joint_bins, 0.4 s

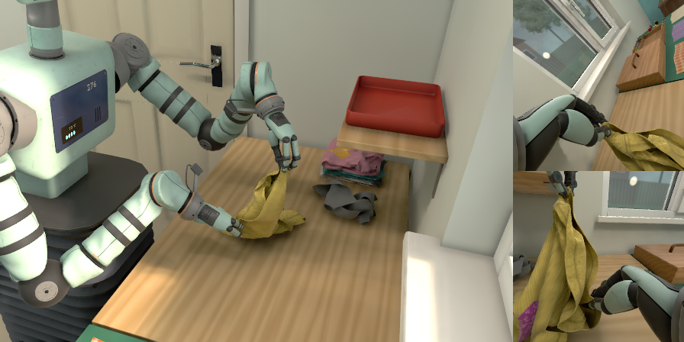R joints 25 12 -44 116 11 -91 125, 464 19 91, 35 59 -73, 88 -48 3, 0, tips 12 36 105, 18 40 105, 3 40 106. L joints 52 14 -8 108 71 -115 40, 553 64 253, 17 -13 -98, -77 60 -21, 0, tips 16 -35 104, 20 -47 105, 4 -46 105. Torso joints 228. Base. Camera 726 -720 723, -25 82 -52, 95 30 2

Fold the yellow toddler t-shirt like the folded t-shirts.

138 137 140 151 182 91 93 0 128 128 128 128 128 128 128 128 128 131 124 128 103 120 156 93 0 128 128 128 128 128 128 128 128 128 129 128 128 128
